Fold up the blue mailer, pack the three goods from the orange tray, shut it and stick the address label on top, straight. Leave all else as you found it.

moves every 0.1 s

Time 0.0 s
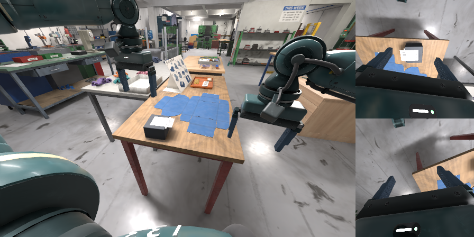C536 R554564307500600500409500541110e610528260 L468544347500600500409500542110e410496300 E525536

hold
E489502
E464505
E433510
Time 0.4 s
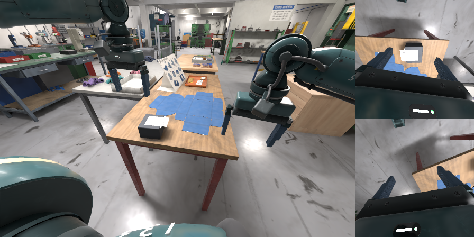C537 R547564311500600500406500534110e607528269 L458544344500600500406500535110e404496292 E520536

E409514
E404515
E422512
hold
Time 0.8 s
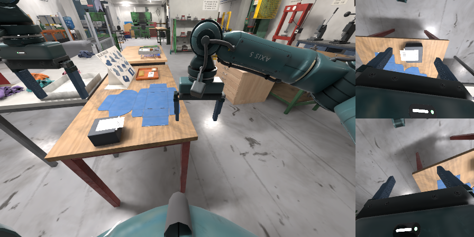C540 R513562322500600500400500497110e584526305 L418543320500600500400500498110e386494253 E499540

hold
hold
hold
hold
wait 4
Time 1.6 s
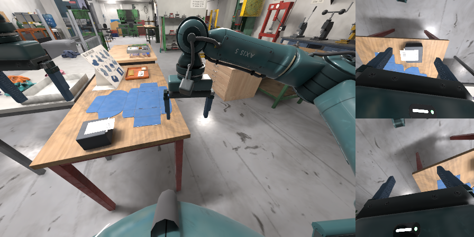C540 R509562323500600500400500493110e580526308 L414542317500600500400500494110e385494248 E496540

L498501501502500499500
L497502502503500499500
L496502502504500498500e497501492
L495503503506501497500e496501488
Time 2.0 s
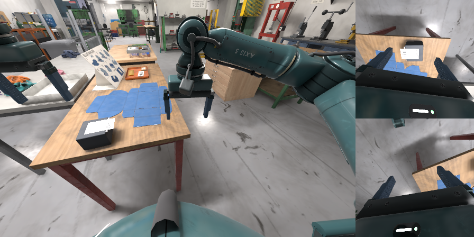C540 R509562323500600500400500493110e580526308 L413543318502600505400502494110e384495246 E496540

L494503503508501497500e493504486
L494504504509501496500e492506485
L494504505510501496500e492507484
L494504506511502495500e491509483
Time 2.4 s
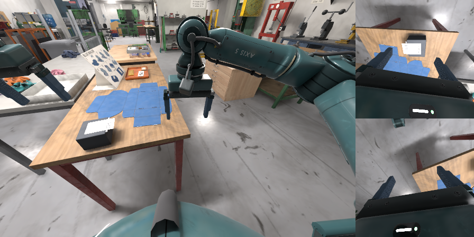C540 R509562323500600500400500493110e580526308 L410545320508598519400509497110e381497239 E496540

L495505506513503494500e490511481
L497506507514503494500e489514480
L500505508516503493500e489517481
L503504509517504493500e488519481
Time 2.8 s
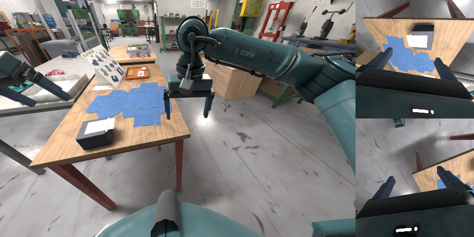C540 R509562323500600500400500493110e580526308 L409547323520590540402519505110e376503231 E496540

L507502510518506492500e488521482
L512501511519507491500e489524484
L517499511521507491500e489528485
L522495511523507491500e489531488
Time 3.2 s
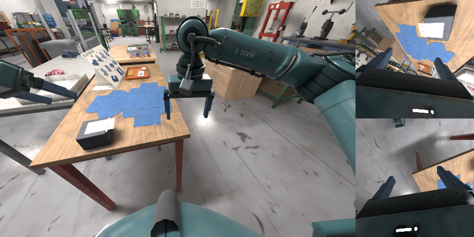C540 R509562323500600500400500493110e580526308 L415547327535570562406528522110e371513224 E496540

L525492512525508491500e490533493
L523490516528509494500e491535498
L514491523532507500500e492535503
L504494527533505506500e494533509
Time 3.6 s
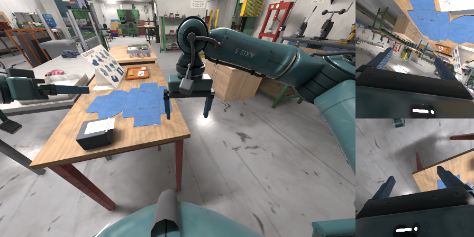C540 R509562323500600500400500493110e580526308 L423543336547537580412517544110e367528223 E496540

L499497526532503511500e495530510
L499499522530503514500e497527511
L504499517530504515500
L510497512530505515500
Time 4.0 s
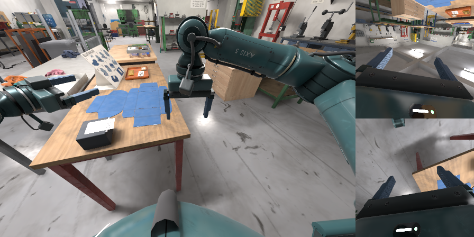C540 R509562323500600500400500493110e580526308 L424542344548507588415477548110e366541228 E496540

L517492506531506515500
L522483500532508513500
L526473493532511511500
L531466485531513510500e502505516
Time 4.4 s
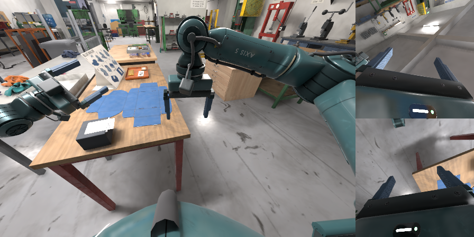C540 R509562323500600500400500493110e580526308 L433535344558480579427444540110e367549234 E496540

L534466479530515510500e502502517
L536470473528518512500e502500517
L538481468526520514500e502498517
L538491465524521517500e503496518
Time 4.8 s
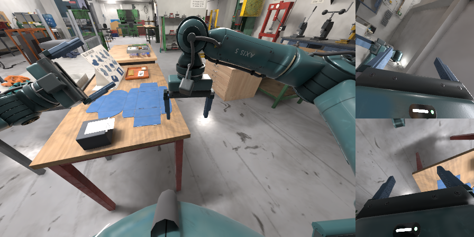C540 R509562323500600500400500493110e580526308 L451523331583465543451416525110e368549241 E496540

L537502463522522520500e503494518
L533514464520521522500e503491517
L527523467517521524500e504490518
L520530471514520527500e504489517
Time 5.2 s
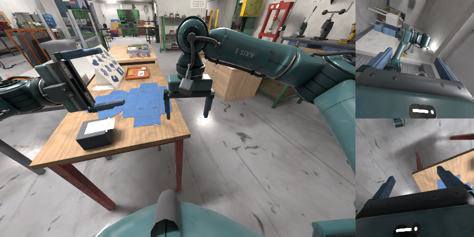C540 R509562323500600500400500493110e580526308 L464530316599490506489401508110e369546249 E496540

L512536476513518529500e504487516
L503540482511515530500e503485514
L495541488509513532500e505483512
L487540493508511532500e504482510
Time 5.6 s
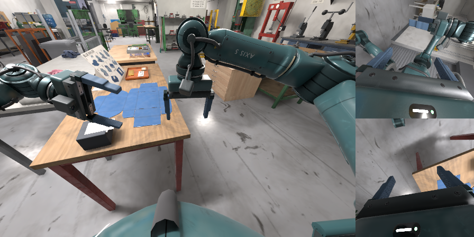C540 R509563323500600500400500493110e580526308 L464547309592536486534407490110e371540255 E496540

L479537498507508532500e504482508
L473532502506505532500e504484507
L469527505505503531500e504484506
L465522508504501530500e504481504
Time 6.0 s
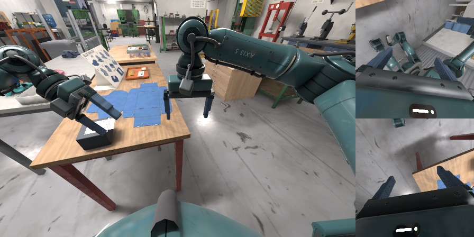C540 R509562323500600500400500493110e580526308 L452560310565574486572433480110e372533258 E496540

L463517510504499528500e504483503
L463511510504498526500e504484502
L464506510504497524500e504485502
L465502510504496522500e504486501
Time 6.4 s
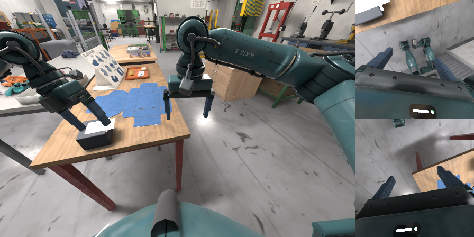C540 R509562323500600500400500493110e580526308 L436565314533594493592466480110e374526259 E496540

L467499508503496520500e503488500
L471497507503496518500e503489500
L475496506503496515500e503490500
L479495505502496512500
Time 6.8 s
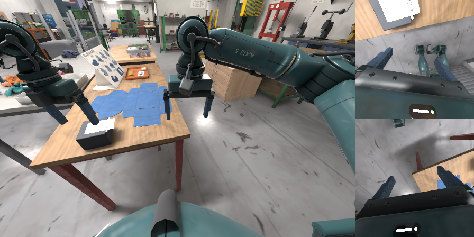C540 R509562323500600500400500493110e580526308 L424563317509600498599491486110e375521258 E496540

L483495503502497509500
L488496502502498507500
L492497501501499505500
L497499501500499502500
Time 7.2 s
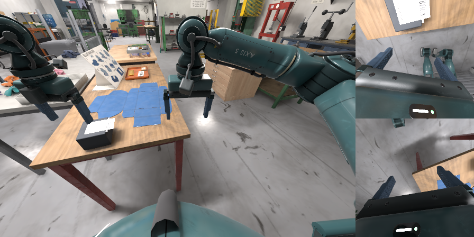C540 R509562323500600500400500493110e580526308 L419561318500600500599500489110e376519258 E496540

hold
hold
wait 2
L500500500 B501498502
B501495504
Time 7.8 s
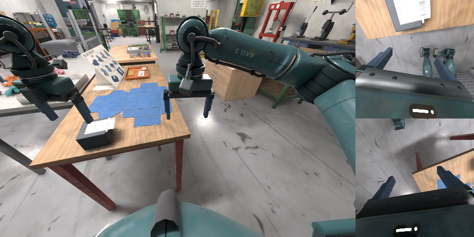C540 R509562323500600500400500493110e580526308 L419562318500600500599500489110e376519259 E496540

B502493505
B503491507
B504488509
B504486511
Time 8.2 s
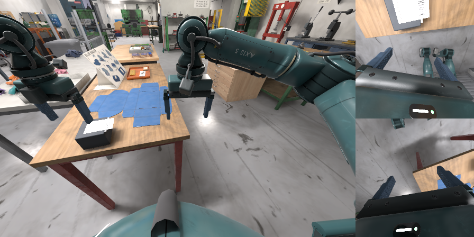C540 R509562323500600500400500493110e580526308 L419562318500600500599500489110e375519259 E496540

B504484512
B505482514
B506480515
B507478517
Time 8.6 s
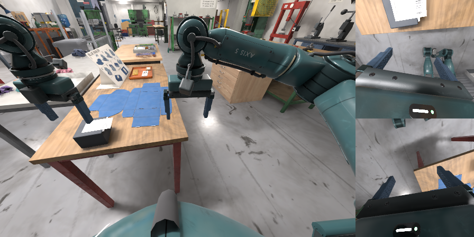C540 R509562323500600500400500493110e580526308 L419561318500600500599500489110e376519258 E496540

B508476519
B508474520
B508473521
B509471522
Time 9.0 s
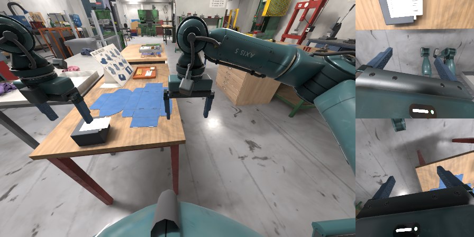C540 R509562323500600500400500493110e580526307 L419561318500600500599500489110e375519259 E496540

B510469524
B510468525
B510467526
B511466526
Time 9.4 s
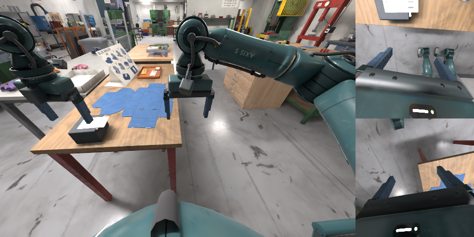C540 R509562323500600500400500493110e579526307 L419561318500600500599500489110e374519259 E496540

B512464527
B512463529
B512463530
B512462530
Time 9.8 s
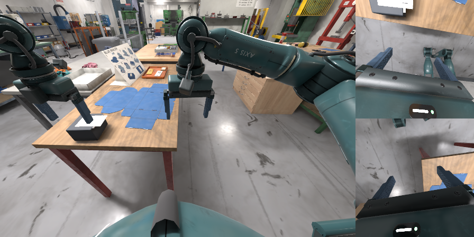C540 R509562323500600500400500493110e579526307 L419561318500600500599500489110e374519259 E496540

B512461530
B512461530
B513460530
B513460531
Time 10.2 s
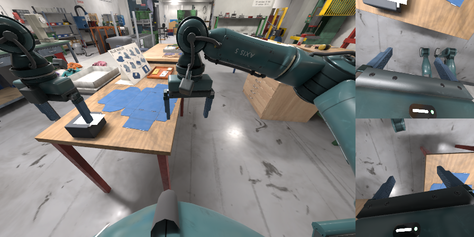C540 R509562323500600500400500493110e579526307 L419561318500600500599500489110e374519259 E496540

B513460531
B513461531
B513461531
B512460531
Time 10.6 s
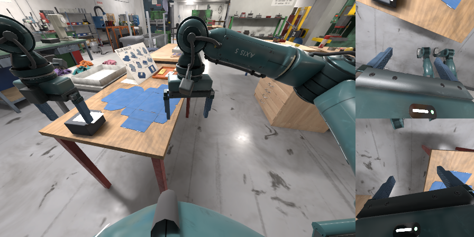C540 R509562323500600500400500493110e579526307 L419562318500600500599500489110e374519259 E496540

B512461530
B512462530
B512462529
B512463529
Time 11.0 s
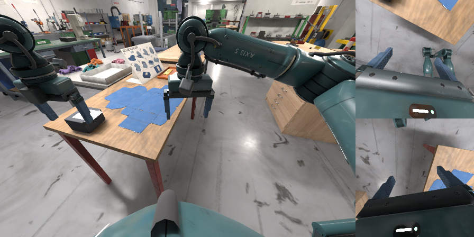C540 R509562323500600500400500493110e579526307 L419562318500600500599500489110e374519259 E496540

B512464528
B511465527
B510466526
B510468525
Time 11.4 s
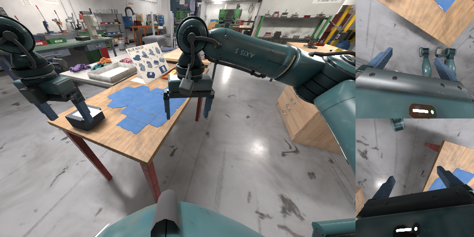C540 R509562323500600500400500493110e580526308 L419561318500600500599500489110e376519258 E496540

B510469524
B510470523
B509472522
B508474520
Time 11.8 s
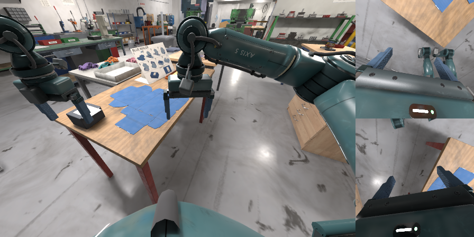C540 R509562323500600500400500493110e579526307 L419561318500600500599500489110e374519259 E496540

B507476519
B507477517
B506479516
B506481514
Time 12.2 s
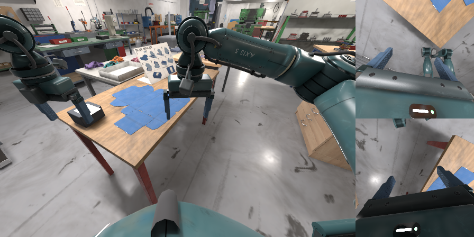C540 R509562323500600500400500493110e580526308 L419561318500600500599500489110e376519258 E496540

B505484513
B504486511
B503488510
B503490508
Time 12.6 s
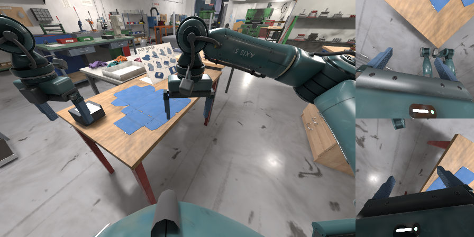C540 R509562323500600500400500493110e580526308 L419561318500600500599500489110e375519259 E496540

B503492506
B502494504
hold
B500499501
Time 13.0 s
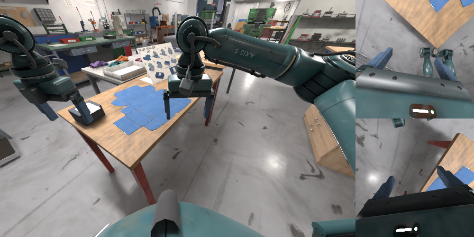C540 R509562323500600500400500493110e580526308 L419561318500600500599500489110e376519258 E496540

B501498502
B502496503
B503494505
B504492507
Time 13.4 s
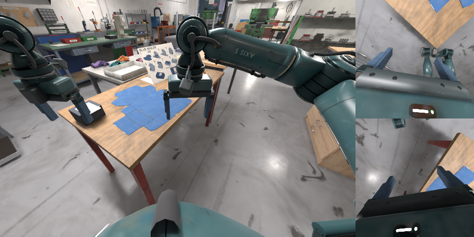C540 R509562323500600500400500493110e580526308 L419561318500600500599500489110e375519259 E496540

B506490509
B507488511
B508486513
B509484515
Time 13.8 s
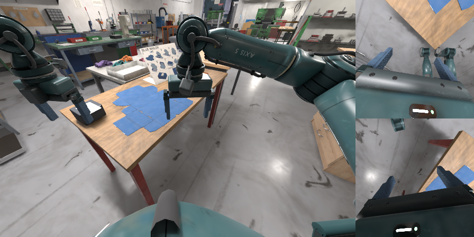C540 R509562323500600500400500493110e580526308 L419561318500600500599500489110e375519259 E496540

B511482516
B512480518
B513478519
B513476521
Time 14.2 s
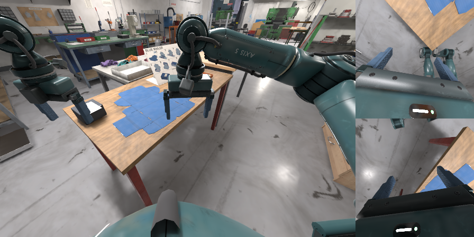C540 R509562323500600500400500493110e580526307 L419561318500600500599500489110e375519259 E496540

B514475523
B516473525
B517472526
B518470527
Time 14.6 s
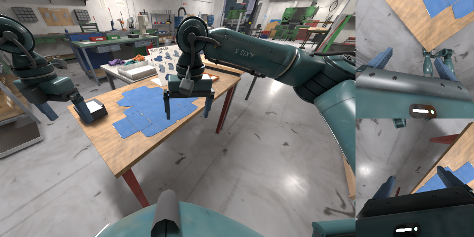C540 R509562323500600500400500493110e580526307 L419561318500600500599500489110e375519259 E496540

B518469528
B519467529
B520466530
B521465532
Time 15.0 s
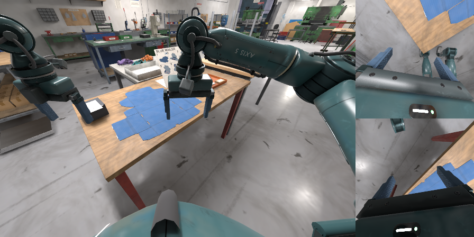C540 R509562323500600500400500493110e580526309 L419561318500600500599500489110e376519258 E496540

B521465533
B522464533
B522463534
B523462535
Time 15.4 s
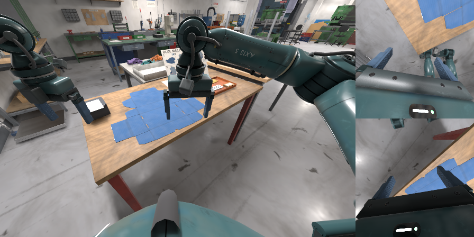C540 R509562323500600500400500493110e579526306 L419561318500600500599500489110e374519259 E496540

B523461535
B523461535
B524461536
B524460536
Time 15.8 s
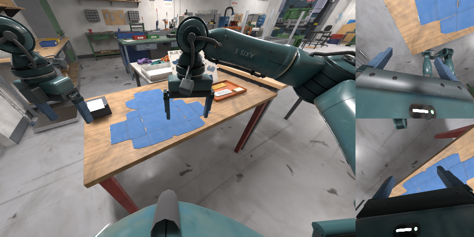C540 R509562323500600500400500493110e580526309 L419561318500600500599500489110e376519258 E496540

B524460536
B524460536
B524461536
B523461536
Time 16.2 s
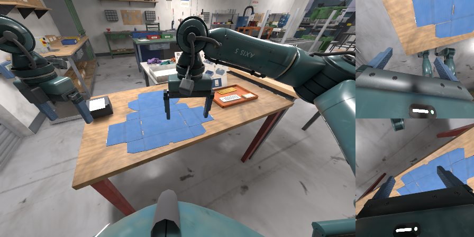C540 R509562323500600500400500493110e579526306 L419561318500600500599500489110e374519259 E496540

B523461535
B523461535
B523462535
B522463534
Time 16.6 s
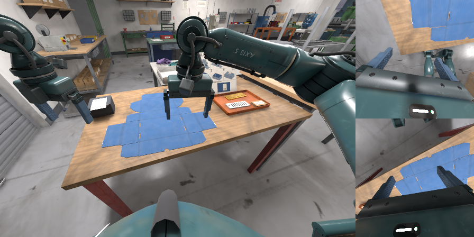C540 R509562323500600500400500493110e579526306 L419561318500600500599500489110e374519259 E496540

B521464533
B521465532
B521466531
B520466530
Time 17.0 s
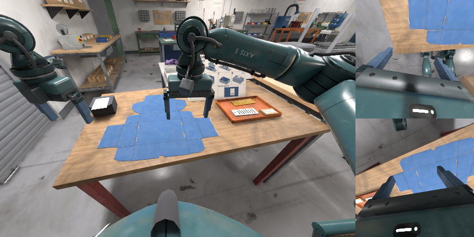C540 R509562323500600500400500493110e580526306 L419561318500600500599500489110e374519259 E496540

B519467529
B518469528
B517471527
B516473526
